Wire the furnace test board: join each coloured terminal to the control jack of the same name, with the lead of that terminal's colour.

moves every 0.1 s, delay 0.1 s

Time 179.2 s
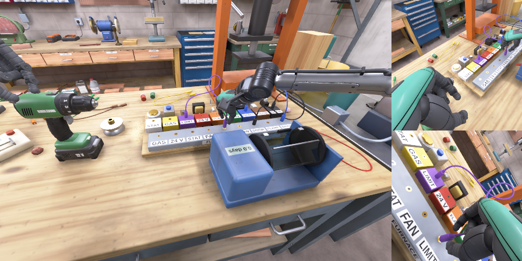C540 R529579364512598518445492583010t515529624i515564626m506543574r490540566l479539560e602518284 L420531317547588489476500403010t515471625i516435625m506457574r490460566l478461560e375543237 E496533

R500499501
R501498502t500503500i500496500
Rt500505500i500494500
R500499500t500505500i501494500
Rt500505500i501494500
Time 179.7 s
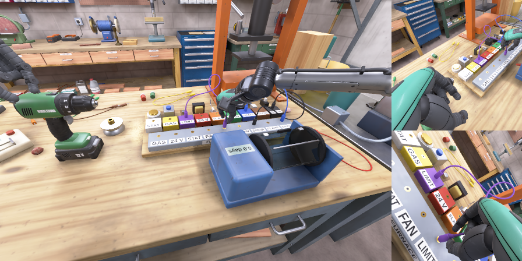C540 R529578365512598518445492583004t515532625i516560626m506543574r490540566l479539560e602518284 L420531317547588489476500403010t515471625i516435625m506457574r490460566l478461560e375543237 E496533

Rt500505500i501494500
Rt500505500i501494500
Rt500501500i501495499
Rt501506498i501493498m500500499r500500499
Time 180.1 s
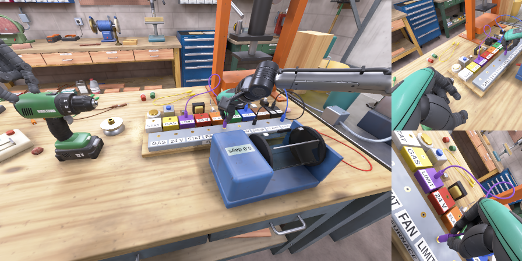C540 R529578365512598518445492583000t515536625i517555626m506543574r490540566l479539560e602517284 L420531317547588489476500403010t515471625i516435625m506457574r490460566l478461560e375543237 E496533

Rt501511497i502488496m500500497r500500497l500500498
Rt501513496i502487495l501500497
Rm500500497r500500497
R500500499t501509497i501491497m500500497r500500497l501500497
